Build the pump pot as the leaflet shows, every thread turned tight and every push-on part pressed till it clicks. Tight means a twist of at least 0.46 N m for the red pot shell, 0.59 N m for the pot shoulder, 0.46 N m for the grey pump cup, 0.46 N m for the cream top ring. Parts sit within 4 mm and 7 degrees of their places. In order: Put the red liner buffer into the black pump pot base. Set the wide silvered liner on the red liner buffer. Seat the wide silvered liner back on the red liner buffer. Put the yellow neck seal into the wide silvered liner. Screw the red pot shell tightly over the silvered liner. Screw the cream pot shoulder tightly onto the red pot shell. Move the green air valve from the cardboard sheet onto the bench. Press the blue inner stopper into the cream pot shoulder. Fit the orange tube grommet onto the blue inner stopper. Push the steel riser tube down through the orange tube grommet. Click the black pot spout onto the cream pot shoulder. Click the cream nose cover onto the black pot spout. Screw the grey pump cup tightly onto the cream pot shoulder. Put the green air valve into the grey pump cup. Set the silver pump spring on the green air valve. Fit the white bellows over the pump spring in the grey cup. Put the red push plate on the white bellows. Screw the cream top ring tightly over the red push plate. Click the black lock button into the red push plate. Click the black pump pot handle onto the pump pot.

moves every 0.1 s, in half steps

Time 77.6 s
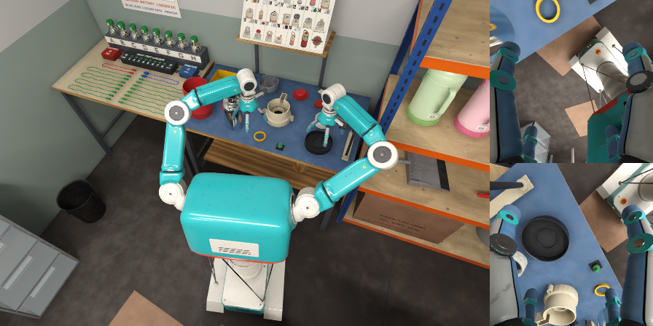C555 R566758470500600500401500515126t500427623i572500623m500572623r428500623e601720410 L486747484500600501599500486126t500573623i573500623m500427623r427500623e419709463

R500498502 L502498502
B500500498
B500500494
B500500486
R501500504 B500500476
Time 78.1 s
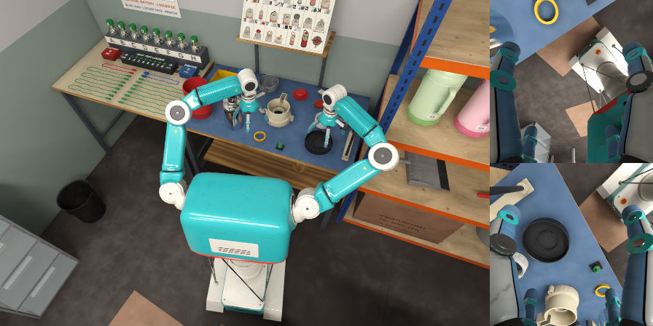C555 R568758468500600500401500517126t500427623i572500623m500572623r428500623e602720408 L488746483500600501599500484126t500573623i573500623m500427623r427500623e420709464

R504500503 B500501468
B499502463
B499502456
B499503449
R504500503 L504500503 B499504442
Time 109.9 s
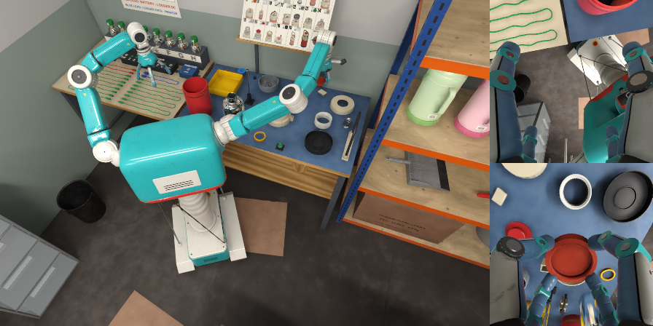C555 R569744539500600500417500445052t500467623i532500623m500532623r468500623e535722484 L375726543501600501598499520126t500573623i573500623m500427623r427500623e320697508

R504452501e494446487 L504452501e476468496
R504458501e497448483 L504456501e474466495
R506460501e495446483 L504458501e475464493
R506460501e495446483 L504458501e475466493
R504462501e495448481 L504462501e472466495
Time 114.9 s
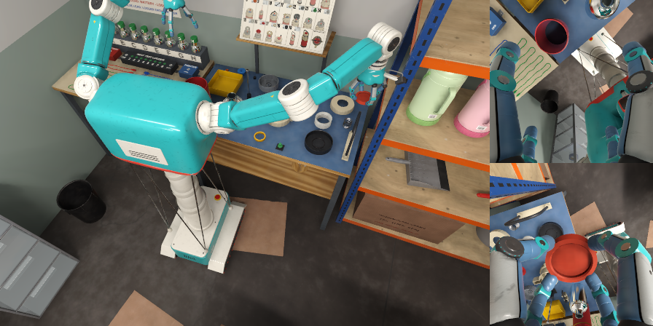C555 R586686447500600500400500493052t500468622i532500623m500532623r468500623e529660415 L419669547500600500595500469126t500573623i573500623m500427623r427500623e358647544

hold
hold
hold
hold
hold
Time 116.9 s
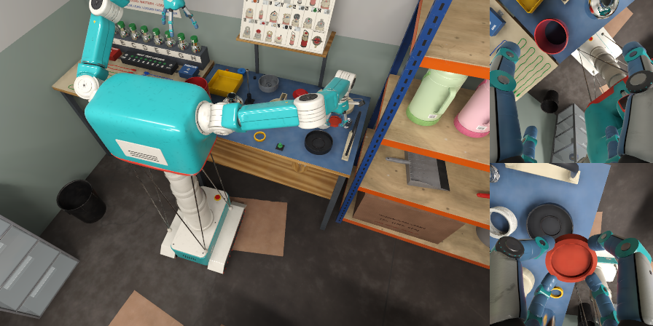C555 R577755481500600500417500445051t500468622i532500623m500532623r468500623e540679423 L420669547501600500595499468126t500573623i573500623m500427623r427500623e358647544

R487610540502488500500
R489610539500488500500
R489612539500488500500
R489610539500488500500
R490606535500488500500
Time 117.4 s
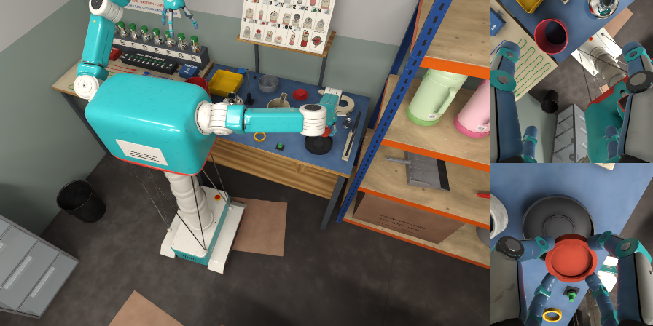C555 R572785492500600499423499436051t500468622i532500623m500532623r468500623e545700432 L420669547501600500595499468126t500573623i573500623m500427623r427500623e358647544

R492596531502488498500
R494578521502490498500
R498556512500492500500e499520518
R502530502
hold
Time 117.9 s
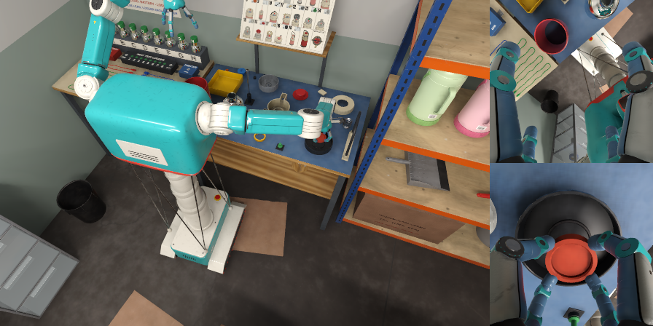C555 R571800496500600500428500431051t500468622i532500623m500532623r468500623e544712439 L420669547500600500595500468126t500573623i573500623m500427623r427500623e358647543

R504502499
hold
hold
hold
R504502501
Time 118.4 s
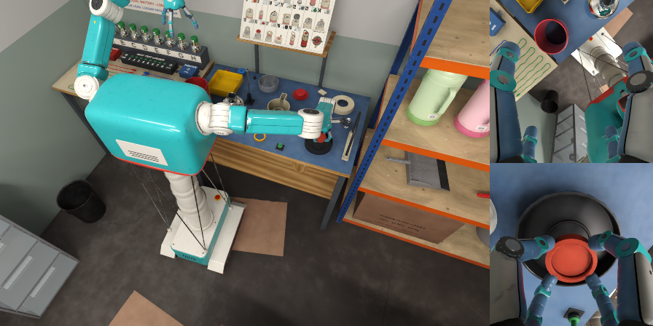C555 R571800496500600500428500431051t500468622i532500623m500532623r468500623e544712439 L420669547500600500595500468126t500573623i573500623m500427623r427500623e358647543

hold
R502502500
hold
hold
Rt500507498i487501496r513501496
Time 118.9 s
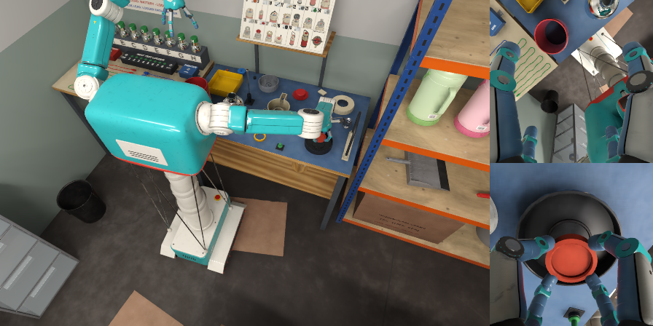C555 R570799496500600500428500431052t500468622i532500623m500532623r468500623e544712439 L420669547500600500595500468126t500573623i573500623m500427623r427500623e358647543

R504506501
R504510501
R504512501
R502514500
R502514500
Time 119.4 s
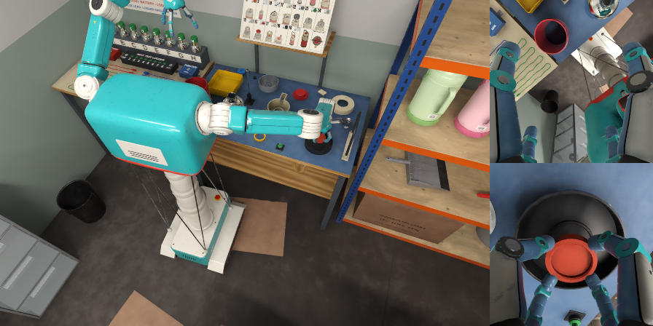C555 R570802496500600500428500431052t500467622i532500623m500532623r468500623e544713439 L420669547500600500595500468126t500573623i573500623m500427623r427500623e358647543

R504514501
R504514501
R502514500
R502514500
R504514501
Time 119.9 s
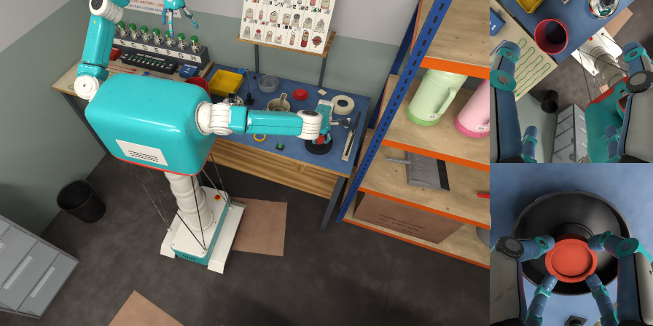C555 R570805497500600500428500431052t500467622i532500623m500532623r468500623e544715440 L420669547500600500595500468126t500573623i573500623m500427623r427500623e358647543

R504514501
R504514499
R504514499
R502514498
R502514500
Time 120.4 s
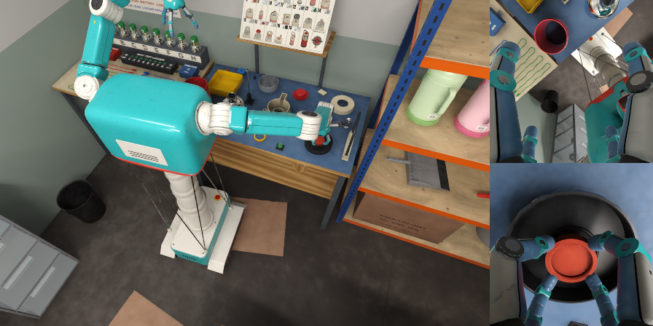C555 R570808497500600500428500431052t500467622i532500623m500532623r468500623e543718441 L420669547500600500595500468126t500573623i573500623m500427623r427500623e358647543

R504512501
R504510499
R504510499
R504512499t500507499i488501497r512501497
R504510501
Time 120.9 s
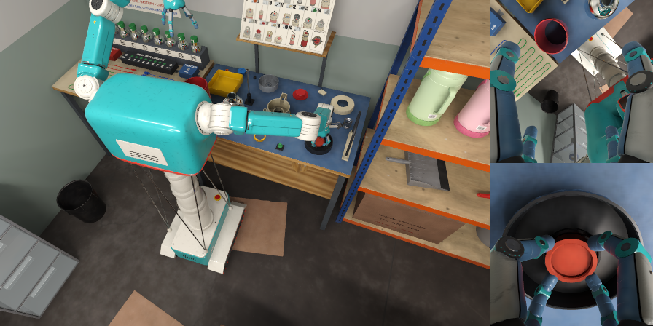C555 R570810497500600500428500431052t500467623i532500623m500532623r468500623e543719442 L420669547500600500595500468126t500573623i573500623m500427623r427500623e358647543

R504510501
R504510499
R504512499
R504514499
R504504499500500500500
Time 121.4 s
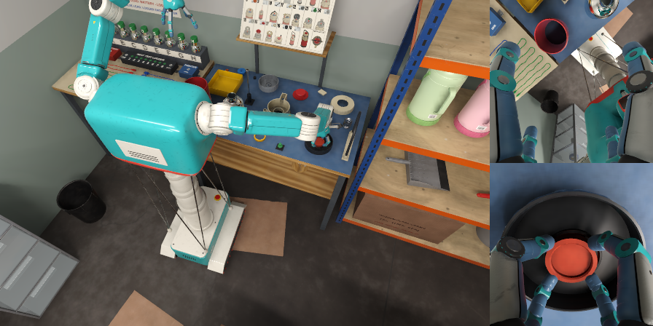C555 R570810497500600500428500431052t500467623i532500623m500532623r468500622e543720442 L419669547501600500595499468126t500573623i573500623m500427623r427500623e358647543

L506500499
hold
hold
hold
hold
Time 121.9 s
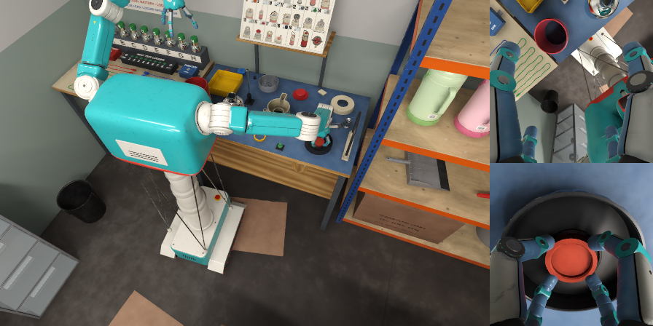C555 R570810497500600500428500431052t500467623i532500623m500532623r468500623e543720442 L420669547500600500595500468126t500573623i573500623m500427623r427500623e358647543

Rt500506498i489501497m500490497r510501497
Rt500503499i496500499m500496499r504500499
Rt500499500i501500500m500501500r499500500
Rt500498500i502500500m500502500r498500500
Rt500497500i503500500m500503500r497500500
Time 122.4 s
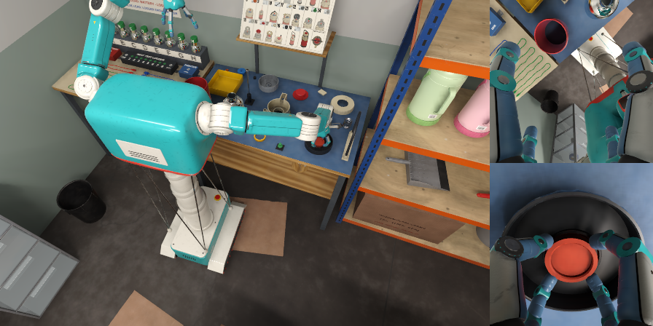C555 R570810497500600500428500431056t500465623i534500623m500534623r466500623e543720442 L420669547500600500595500468126t500573623i573500623m500427623r427500623e358647543

Rt500496500i503500500m500504500r496500500
Rt500495500i505500500m500506500r494500500
R504504501
hold
hold
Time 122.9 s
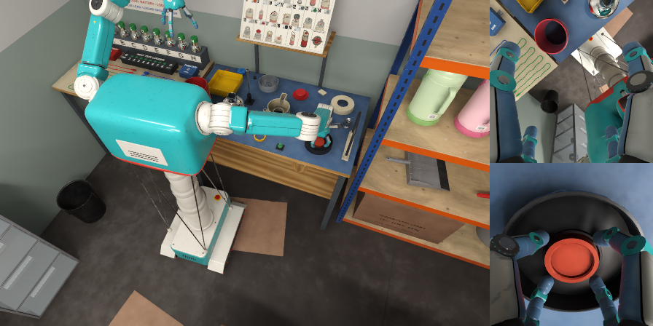C555 R570810497500600500428500431067t500460623i539500623m500540623r460500623e543720442 L420669547500600500595500469126t500573623i573500623m500427623r427500623e358647543

hold
hold
Ri501500500
hold
R504504499
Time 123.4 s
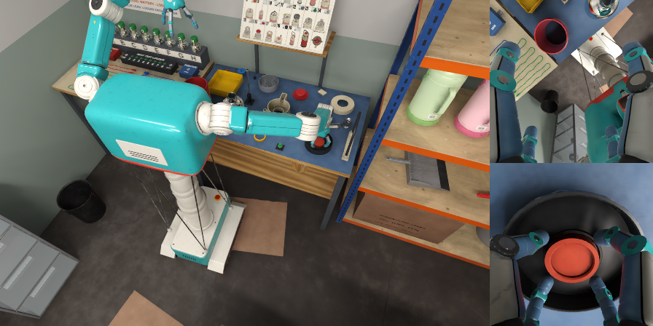C555 R570810497500600500428500431067t500460623i540500623m500540623r460500623e543720442 L420669547500600500595500469126t500573623i573500623m500427623r427500623e358647543

hold
hold
R502480498
R500456498500498500500t500504500i496500500m500496500r504500500
R487444506500488500500t500503500
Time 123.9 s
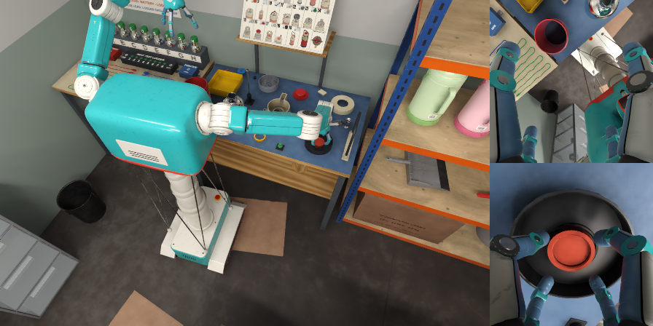C555 R569804497501600500429500430064t500462623i539500623m500539623r461500623e544716440 L420669547500600500595500469126t500573623i573500623m500427623r427500623e358647543

R469446515500476500500t500507499i490500499m500490499r509500499
R446440527500468500500t500501500i499500500m500499500r501500500
R429432534500464502500t500505499i494500499m500494499r506500499
R418430536500464502500t500499501i502500501m500502501r498500501
R416430538500464500500
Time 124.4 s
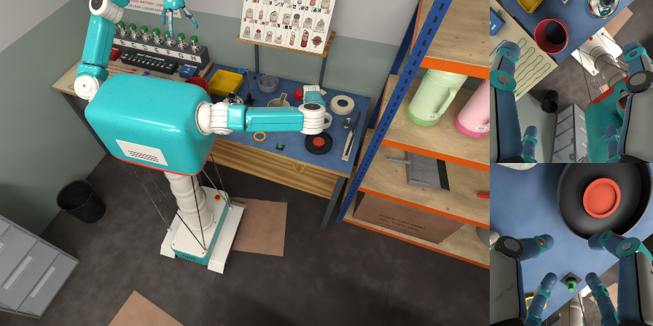C555 R551785505501600500454501411055t500466623i534500623m500534623r466500623e545705438 L420669547500600500595500469126t500573623i573500623m500427623r427500623e358647543

R416430538500462502500
R416428536498458502500
R413430533498454502500
R409434530500450502500
R405442531500452502500
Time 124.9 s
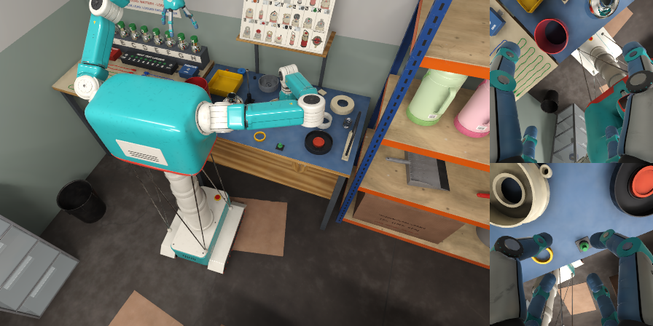C555 R527766515500600500496500400058t500464623i535500623m500535623r464500623e545700443 L420669547500600500595500469126t500573623i573500623m500427623r427500623e358647543

R399454532500456500500
R394462534500462500500
R392468533500468502500e484520597
R392472535500470502500e476518609
R390474535500472502500
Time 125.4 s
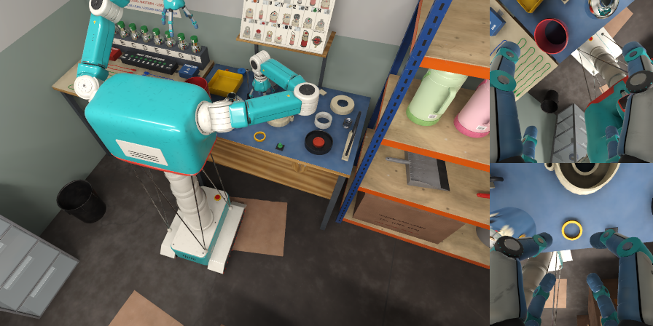C555 R497755525500600500529500404058t500464623i535500623m500535623r464500623e543703461 L420669547500600500595500469126t500573623i573500623m500427623r427500623e358647543

R390478535500472500500
R392482535500472500500
R396486534500474502500
R403492531500474502500
R427504523500476500500
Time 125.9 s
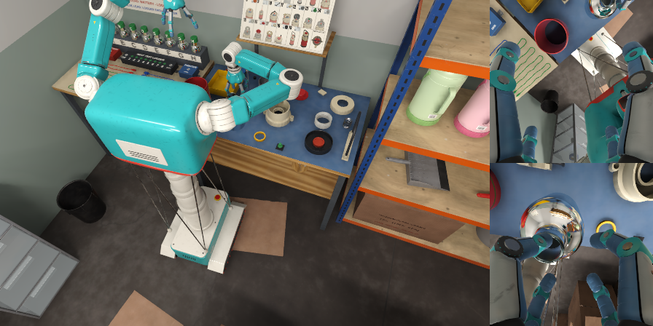C555 R468751534500600500552499415058t500464623i535500623m500535623r464500623e531707487 L420669547500600500595500469126t500573623i573500623m500427623r427500623e358647543

R452512516502480500500
R479510506
R496504501500496502500
R502502498
hold
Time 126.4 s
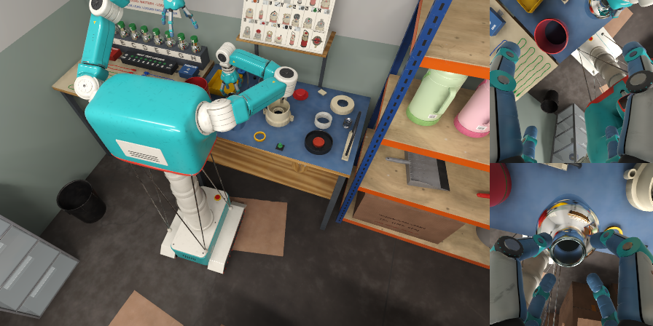C555 R463753536500600500559500419058t500464623i535500623m500535623r464500623e526709493 L420669547500600500595500469126t500573623i573500623m500427623r427500623e358647543

hold
hold
hold
R503500496
hold
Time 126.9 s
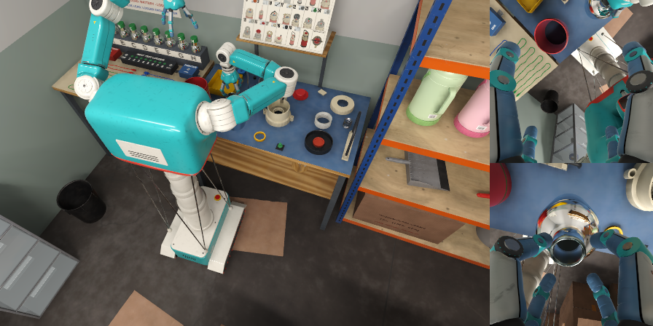C555 R464752535500600500558500419058t500464623i535500623m500535623r464500623e527709492 L420669547500600500595500469126t500573623i573500623m500427623r427500623e358647543

hold
hold
R497520495
R493538495t500503500i497500500m500497500r503500500
R495544495t500506498i492500498m500492498r508500498
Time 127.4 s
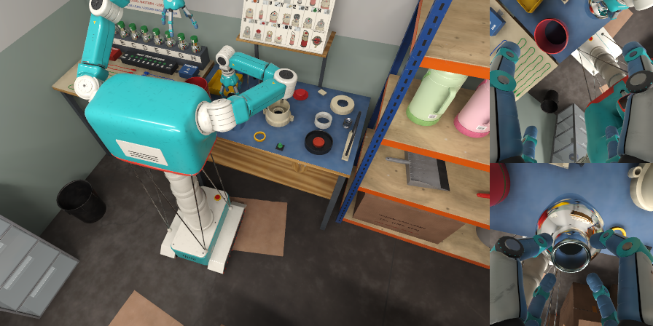C555 R462757535500600500558500419055t500466623i534500623m500534623r466500623e526711493 L420669547500600500595500469126t500573623i573500623m500427623r427500623e358647543

R501540496t500503500i498500500m500498500r503500500
R503524496
R503510496t500499501r498500501
hold
Rt500504500i495500500m500496500r504500500
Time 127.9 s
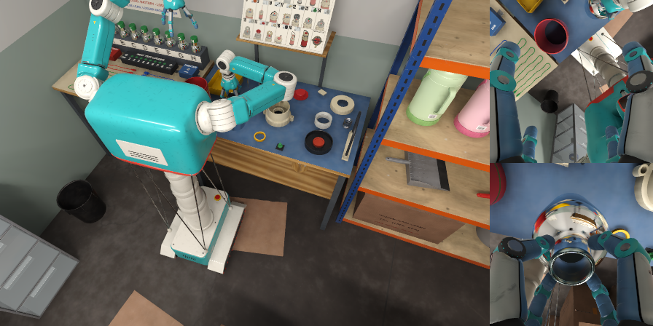C555 R462762535500600500558500419052t500468623i532500623m500532623r468500623e526714492 L420669547500600500595500469126t500573623i573500623m500427623r427500623e358647543

Rt500506500m500495500r505500500
Ri495500500m500495500r505500500
Rm500495500r505500500
Rt500506498i491500498m500492498r508500498
Rt500517493i476500489m500477490r522500490
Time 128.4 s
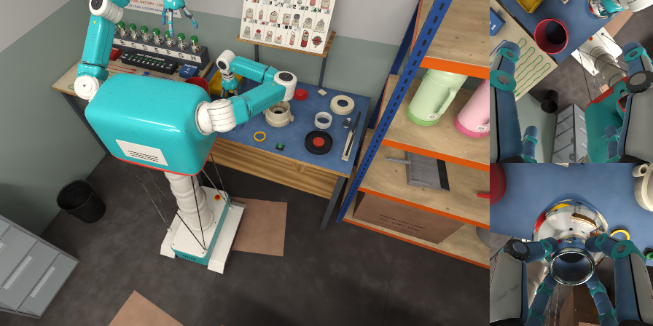C555 R462762535500600500558500419043t500472623i528500624m500528623r472500623e526714492 L420669547500600500595500469126t500573623i573500623m500427623r427500623e358647543

Rt500526486i464500479m500465480r534500480
Rt500528484i462500475m500463476r537500476
Rt500527485i463500477m500463477r536500478
hold
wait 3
R500498498
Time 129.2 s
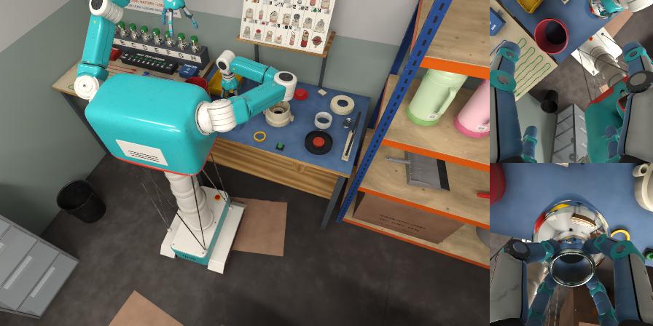C555 R462762535500600500558500419040t500474622i527500623m500527622r474500622e526714492 L420669547500600500595500469126t500573623i573500623m500427623r427500623e358647543

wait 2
R502498498
hold
R503496496
R509482494502502500500
R523466488502506500500
